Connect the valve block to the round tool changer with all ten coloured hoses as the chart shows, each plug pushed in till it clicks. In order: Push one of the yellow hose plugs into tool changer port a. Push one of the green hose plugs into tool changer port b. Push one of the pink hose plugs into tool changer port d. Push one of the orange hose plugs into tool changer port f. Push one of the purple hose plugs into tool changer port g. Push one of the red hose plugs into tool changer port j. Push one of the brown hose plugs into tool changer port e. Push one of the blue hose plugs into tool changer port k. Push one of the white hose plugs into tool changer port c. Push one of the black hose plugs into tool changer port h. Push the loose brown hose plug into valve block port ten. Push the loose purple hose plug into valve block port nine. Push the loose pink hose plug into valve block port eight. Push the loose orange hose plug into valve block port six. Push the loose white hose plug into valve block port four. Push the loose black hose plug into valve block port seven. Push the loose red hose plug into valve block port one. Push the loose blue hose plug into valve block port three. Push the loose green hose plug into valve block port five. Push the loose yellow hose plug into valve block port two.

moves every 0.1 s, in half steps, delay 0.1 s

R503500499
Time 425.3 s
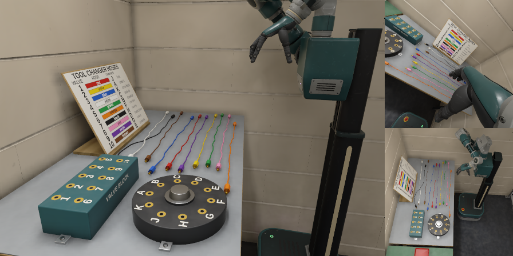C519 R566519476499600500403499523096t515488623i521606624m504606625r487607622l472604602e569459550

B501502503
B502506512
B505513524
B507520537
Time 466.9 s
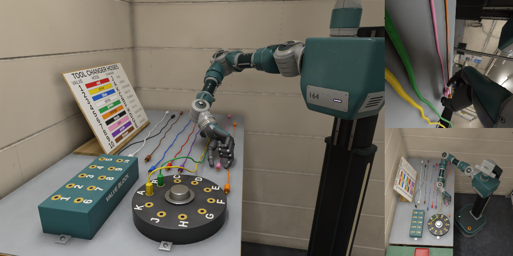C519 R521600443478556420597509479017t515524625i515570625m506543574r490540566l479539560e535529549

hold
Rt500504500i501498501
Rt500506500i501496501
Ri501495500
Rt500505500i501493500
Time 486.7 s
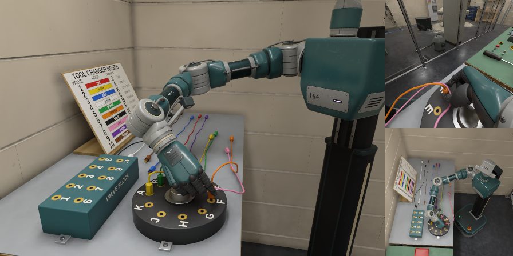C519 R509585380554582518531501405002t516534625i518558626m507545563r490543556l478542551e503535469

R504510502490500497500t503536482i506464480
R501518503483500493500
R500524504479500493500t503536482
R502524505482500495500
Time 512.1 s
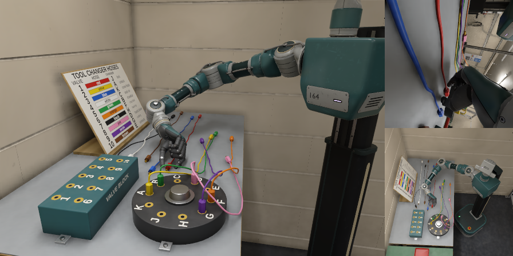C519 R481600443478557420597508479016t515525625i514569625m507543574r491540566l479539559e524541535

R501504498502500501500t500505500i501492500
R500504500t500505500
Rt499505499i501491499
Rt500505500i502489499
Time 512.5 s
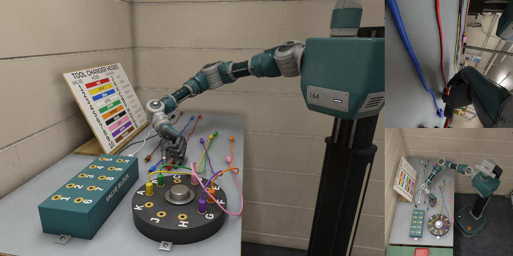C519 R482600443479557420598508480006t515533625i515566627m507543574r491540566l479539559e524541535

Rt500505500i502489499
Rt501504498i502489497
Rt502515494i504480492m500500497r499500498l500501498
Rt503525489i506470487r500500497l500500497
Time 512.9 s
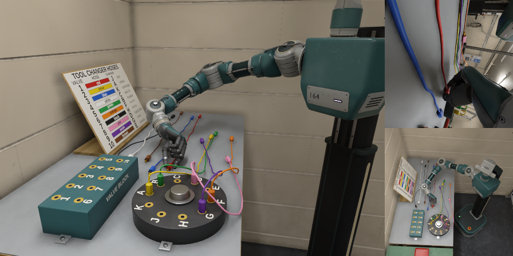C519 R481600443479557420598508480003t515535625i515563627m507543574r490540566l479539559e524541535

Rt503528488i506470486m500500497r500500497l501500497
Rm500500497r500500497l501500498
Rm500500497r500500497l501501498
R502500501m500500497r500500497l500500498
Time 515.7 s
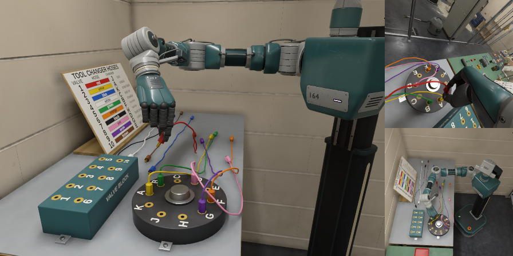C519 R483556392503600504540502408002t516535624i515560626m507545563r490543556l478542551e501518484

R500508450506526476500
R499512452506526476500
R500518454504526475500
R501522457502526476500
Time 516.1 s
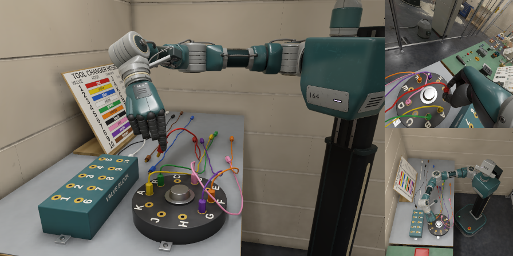C519 R483558381522597506521501402002t516535624i515560626m507545563r490543556l478542551e501520473

R500528462502526476500
R499532465502528476500
R498536470499528477500
R500542475497526476500
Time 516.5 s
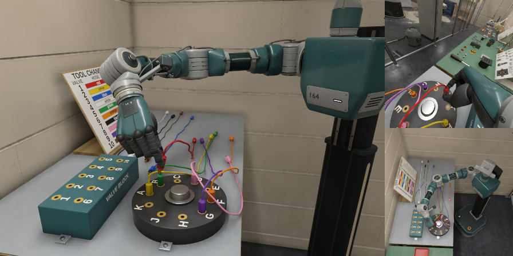C519 R483564373541591501501500400003t516535624i515560626m507545563r490543556l478542551e503526467

R503552479497524476500
R501560482497522480500
R501558489498514487500
R503550495
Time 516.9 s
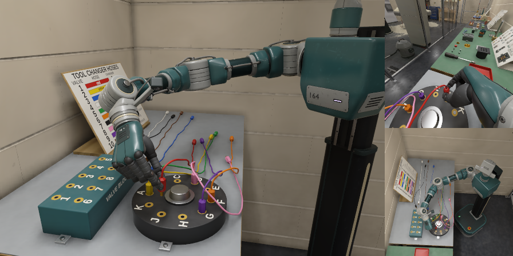C519 R483574369554584492486499401003t516535624i515560626m507545563r490543556l478542551e504532465

R505528496
R504508500
hold
hold
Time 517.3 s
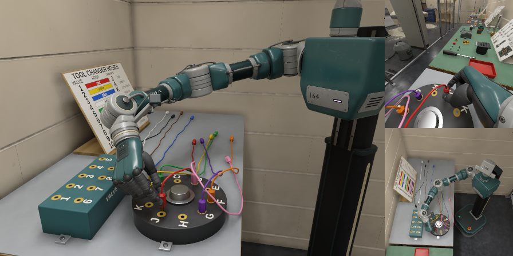C519 R483581368556582490483499401002t516535624i515560626m507545563r490543556l478542551e505536464

R503498499
hold
hold
hold
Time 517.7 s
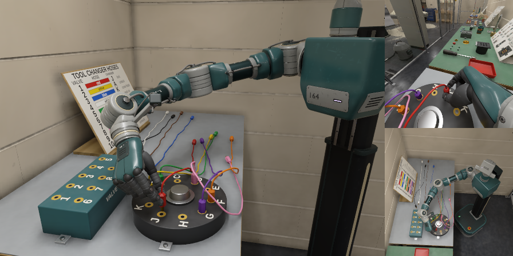C519 R483581368556582490483499401002t516535624i515560626m507545563r490543556l478542551e505536464

R502500501
R499502502
R499506502
R503508499
R504508500
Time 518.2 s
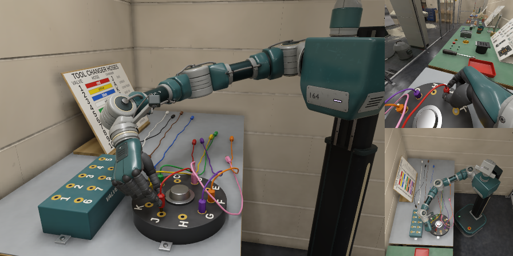C519 R482583368556582490483499401002t516535624i515560626m507545563r490543556l478542551e505537464

R504508500
R502510501
R503510499
R503506499
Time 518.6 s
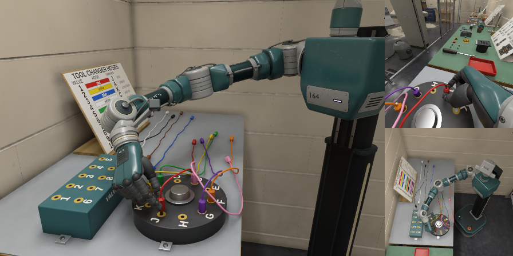C519 R482585368556582490483499401002t516535624i515561626m507545563r490543556l478542551e505538463

R504504500
Rt500517494i503484494
Rt500520492i503481493
R504504500498500499500t501525489i504476490
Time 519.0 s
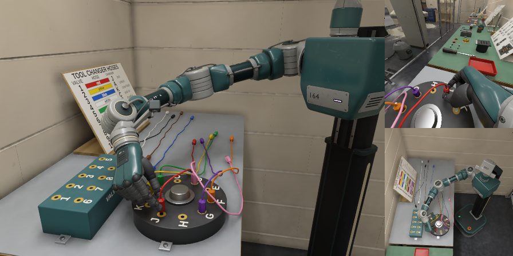C519 R482585368556582490483499401002t516535624i515560626m507545563r490543556l478542551e505538463

R504508502490502501500t502531485i506470486
R504514505482502504500t503534483i504466482
R505520507477500505500t503532483
R503528506475500505500t505532484
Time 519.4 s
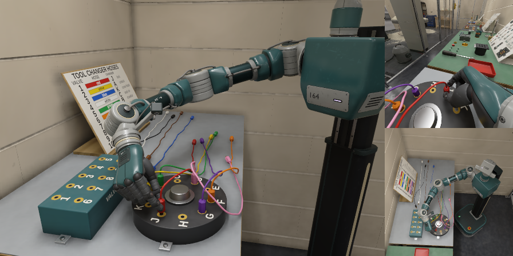C519 R482586369555582482483490402000t515537624i517560626m507545563r490543556l478542551e505541467

R502528505485500503500
R503530504
R504534502
R504532505502500501500t500530485i506464481
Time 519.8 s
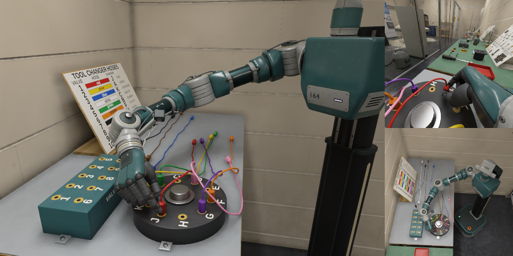C519 R482589369553580474483479404000t520538623i516561626m507545563r490543556l478542551e506546470

R505526503
R505526503
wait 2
R504512500502500501500t499516494i503480493
R504502500500500500500t499500500i500499500
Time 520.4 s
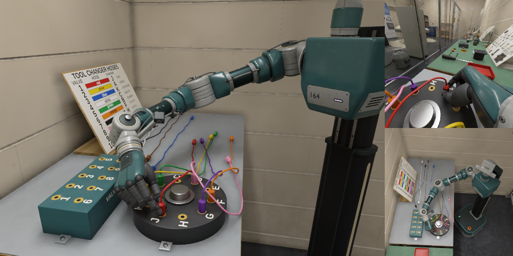C519 R482589369554580473483478404000t521539623i516561626m507545563r490543556l478542551e506547470

R504500500t500499500i500501500
R504496500t499501500i499499500
R493478505t499500499i499499499
R477454513t500500499i500500499
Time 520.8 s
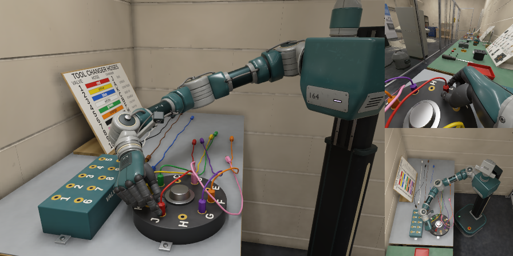C519 R481589369554580473484478404003t521536624i517563627m507545563r490543556l478542551e506547471

R463430521t498492500i499505499m500500502r500499502l500499501
R460422524t496490501i499506499m500500504r500496504l501497503
R468434517t496492501m500500506r500499505l500498505
R481456510t497496501i500501500m499500506r500499503
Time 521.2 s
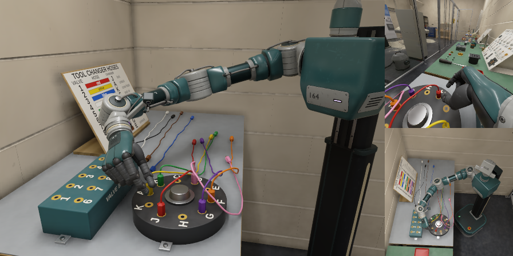C519 R473574374553580472483478404012t518529624i516568625m507545566r490541559l479539553e504538471

R494478503i500499500r500501504l500500502
Rt499499500l501500502
Rt499500500m500500502r500500503
Rr500500502l501500502
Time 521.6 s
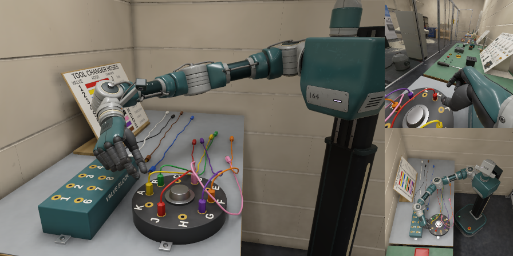C519 R471570375554580473483478404015t516526624i516568625m506545571r490541563l478539556e503536470

Rm500500502l500500502
Rr500499501
Rr500499501l500500501
Rm500499501r500499501
hold
R503490499m500499501e501490494
R503474499m500500501e501476494
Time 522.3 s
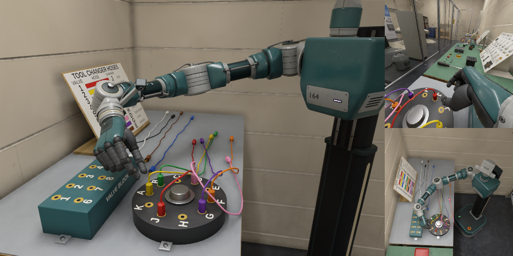C519 R471569374554580473483478404014t515526624i516568625m506543574r490540566l479539559e503536470

R504458500e500464496
R504448500e502458496
R504448500e500454496
R504456500e501456494
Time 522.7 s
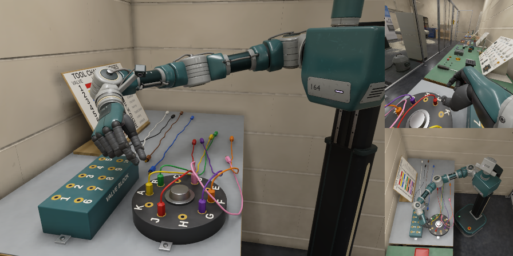C519 R471559374554580473483478404014t515526624i516568625m506543574r490540566l479539559e503526471

R503456499e501456494
R503462499e501462494
R504466500e501468494
R504476500e504472493
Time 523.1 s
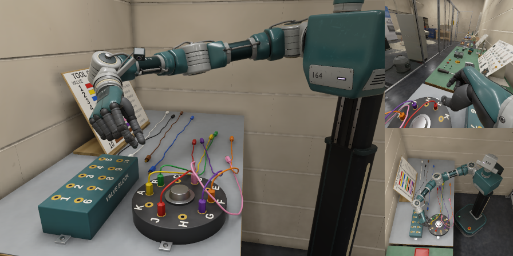C519 R471551375554580473483478404014t515526624i516568625m506543574r490540566l479539559e503518471

Re504484493
hold
hold
hold
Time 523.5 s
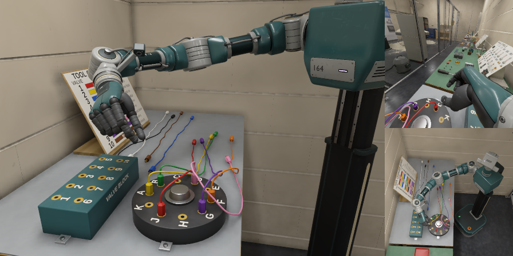C519 R471550375554580473483478404014t515526624i516568625m506543574r490540566l479539559e503516470

hold
R503492504500500509500t499498500i499502500
R500486509497498519500
R499482515496494528500t500498500
R499482518496494532500t500499500
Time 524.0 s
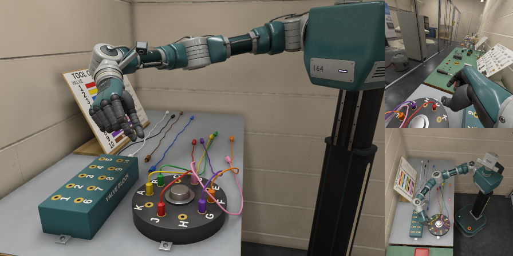C519 R470548375548583472485476404016t515525624i515569625m506544574r490540566l479539559e503515473

R498482520496494537500
R497482519496494537500
R497482519498494538500
R498484520498494538500
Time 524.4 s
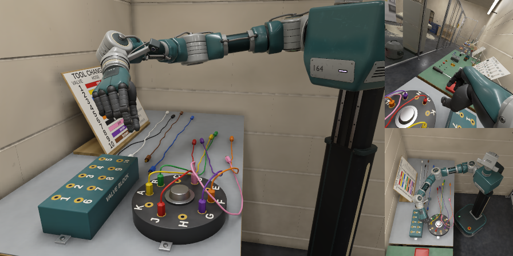C519 R468545380527592471497471404017t515524624i515569625m506544574r490540566l479539559e502512482

R498486520499494536500
R497486519501494537500
R498484520501492537500
R500486521501492537500
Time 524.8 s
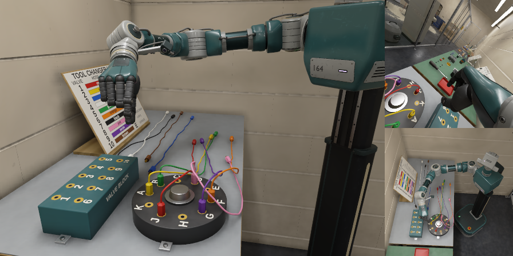C519 R466542384501596472509472405017t515524624i515569625m506544574r490540566l479539559e502509491

R498486520502494538500
R497486521502494538500
R499486522503494536500
R499486522503494536500
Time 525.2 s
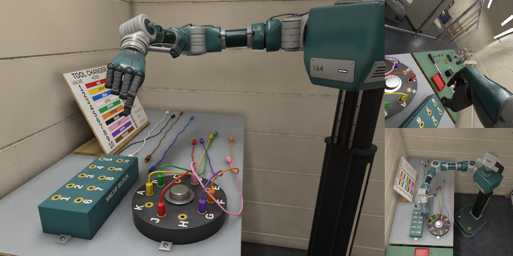C519 R464539389476593472522477405017t515524624i515569625m506544574r490540566l479539559e503506498

R499486522505492537500
R499490522508492536500
R498488524508494536500
R498486524508494536500
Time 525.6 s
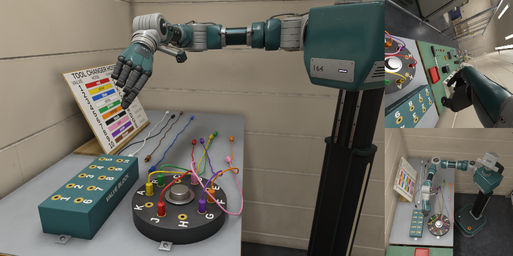C519 R461536395450582474532490406017t515524624i515569625m506544574r490540566l479539559e505502506

R500488525510494535500
R500488525510494535500
R500490525510494535500
R499490527512494536500
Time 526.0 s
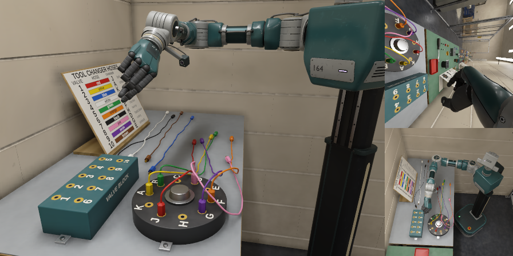C519 R460533401430568477537506407017t515524624i515569625m506544574r490540566l479539559e507500512

R499490527513492534500
R500490530514492533500
R500492530516494534500
R499492531519492533500e510492524
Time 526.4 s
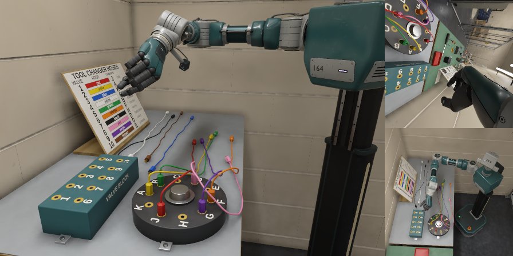C519 R458530406417552478538523410017t515524624i515569625m506544574r490540566l479539559e508500516

R501494532520492531500e512492525
R501494532520492531500e512494527
R500498534520490529500e515494526
R499498536521488528500
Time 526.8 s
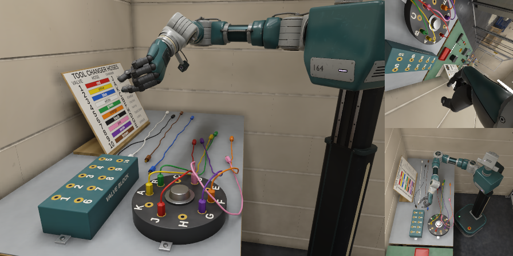C519 R457528414407531479534547418017t515524624i515569625m506544574r490540566l479539559e512498523

R501500537522486526500
R501504537524484522500
R500510538526482519500
R499514540526478514500
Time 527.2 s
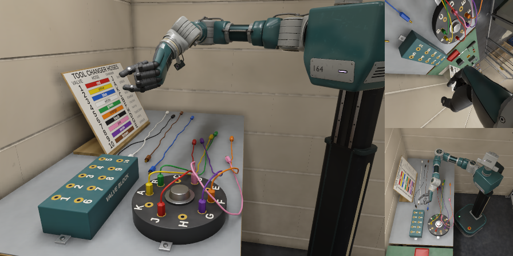C519 R457528422405519474532564430017t515524624i515569625m506544574r490540566l479539559e515497527

R500518538525474509500
R498524538525472504500
R498532538522472498500
R499538536518470492500
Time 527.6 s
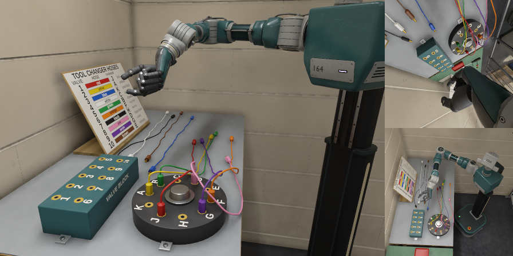C519 R456534431411519458539579453017t515524624i515569625m506544574r490540566l479539559e520497535

R500542534514468487500
R501544532511468483500
R504548530507470479500
R505550528504472475500
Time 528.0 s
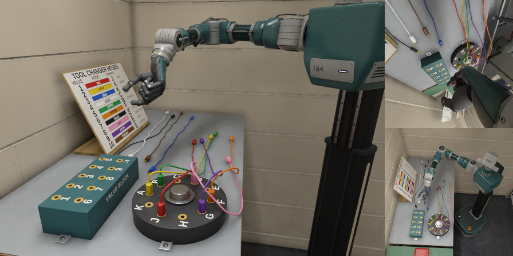C519 R456544438426533442556578472017t515524624i515569625m506544574r490540566l479539559e522498538

R506554526502476471500e490508493
R507556524498478470500
R509556525497482469500
R510558528495484468500
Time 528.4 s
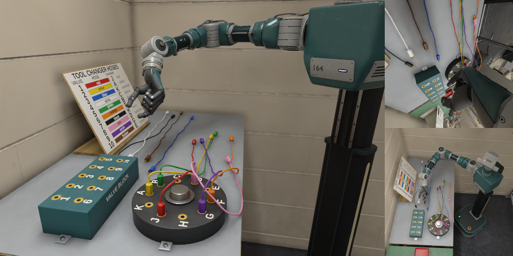C519 R457555443443546432574565483017t515524624i515569625m506544574r490540566l479539559e521500536

R510558528493488467500
R511560526492492464500
R512562529492496464500
R512564529492498464500
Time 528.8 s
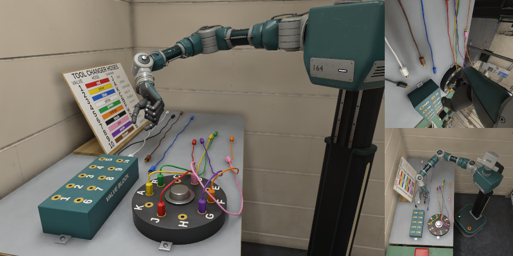C519 R459569449463554425589543488017t515524624i515569625m506544574r490540566l479539559e518506532

R512564529491502466500
R512560529490504467500
R511550526494506474500
R508536518496506482500
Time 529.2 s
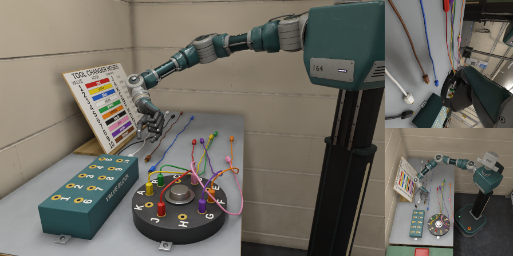C519 R462585456479557420598515485017t515524624i515569625m506544574r490540566l479539559e515516524

R507518508
hold
R505498498500500500500
hold
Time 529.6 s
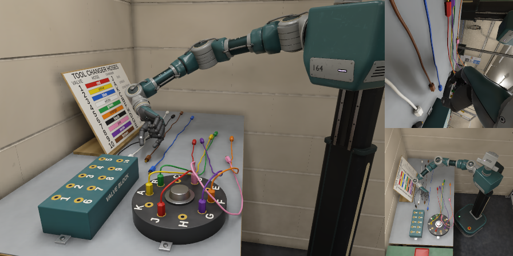C519 R462588458481557420598509482017t515524624i515569625m506544574r490540566l479539559e515518523

R503498499
hold
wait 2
R501514498502500501500
R499528497
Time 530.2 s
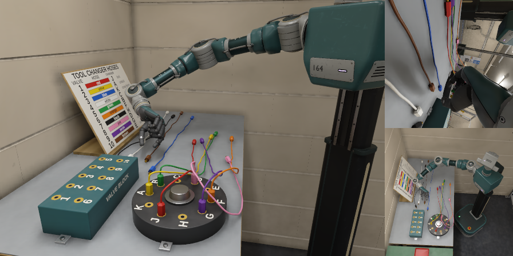C519 R463588458481557420598508482017t515524624i515569625m506544574r490540566l479539559e515518523

R499538497
R501538498
R504538500
R504534500
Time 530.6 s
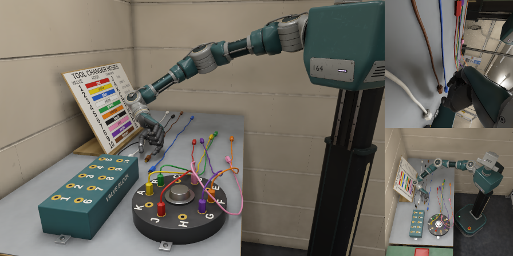C519 R462596458481557420598509483017t515524624i515569625m506544574r490540566l479539559e513523519

R504520500
hold
Ri501500500
hold
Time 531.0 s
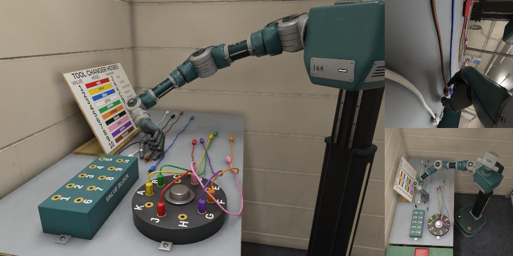C519 R462600458481557420598508483017t515524624i514569625m506544574r490540566l479539559e513526516

Rt500503500i501498500
Rt500505500i501496500
Rt500505500
Rt500504500i501495500
R503504499502500501500t500504500i501495500
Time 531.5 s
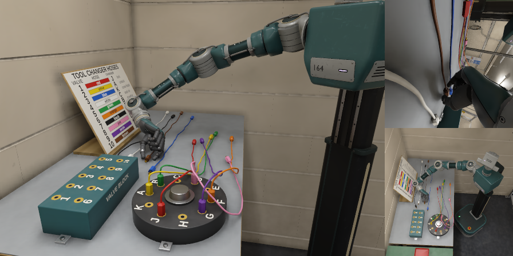C519 R462600458481557420598508483011t515530624i515568625m506544574r490540566l479539559e513526516

Rt500504500i501494500
Rt500504500i501493500
Rt500504500i501492500
Rt500504500i501491499
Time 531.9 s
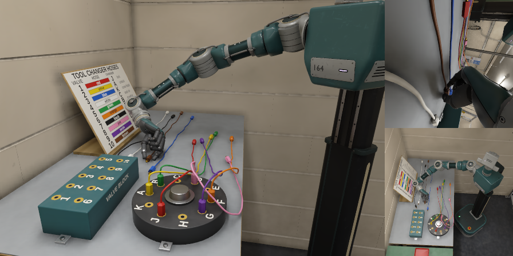C519 R462600458482557420598508483006t515534624i515566627m506544574r490540566l479539559e513526516

Rt500504500i502489499
Rt500500499i501492498
Rt501510496i503483495m500500498r500500499l500500499
Rt502521492i505474490m500500497r500500497l501500497
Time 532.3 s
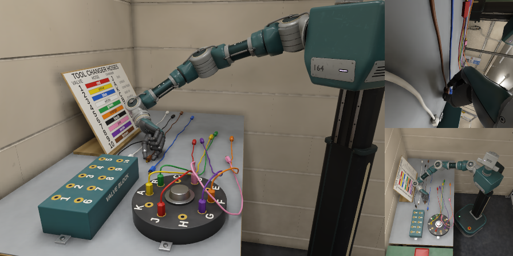C519 R462600458482557420598508483004t515535624i515564627m506544574r490540566l479539559e513526516

Rt503528488i506468486m500500497
Rm500500497r500500497l501501497
Ri505468485m500500497r500500497l501501498
R502502501i506469486m500500497l500500498
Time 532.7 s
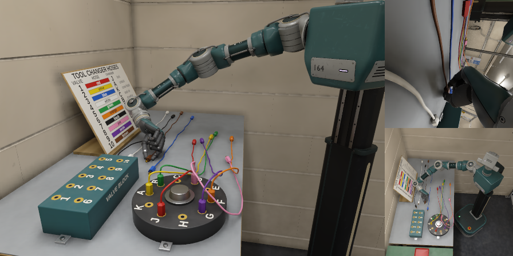C519 R462600458482557420598508483000t516538624i515562626m506544571r490540562l479540556e513526516

R503482499504504500500m500500497r500500497l500500498
R505460496507508499500m500500497l500500498e502460530
R511446488515516497500t502523490i505473488m500500497r500501497l500501498e507446545
R519444481522524494500t500515494i503481493m500500497l500501498e515446552
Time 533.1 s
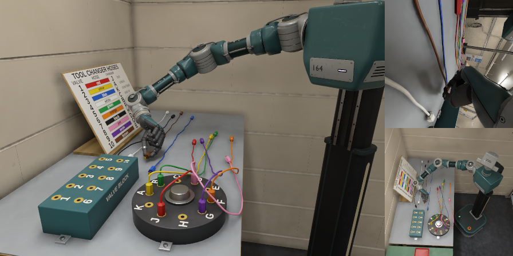C519 R462595457478560423597508479000t517537624i515561626m506544567r490540559l479540553e513522519

R524448477523526492500t499511496i502485495m500500497e516452543
R522450473523528492500t499512496r499501499l500501499
R522454469524528490500m500501498
R525456466523528487500r500501499
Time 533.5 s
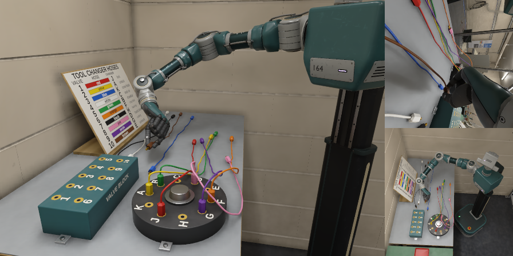C519 R466584452467575443591508458002t517535624i515561626m506544563r490541557l478541551e517508530

R527458462521528486500t499514495r500501499
R529460459519528485500
R531462455520526484500
R532462454520526484500
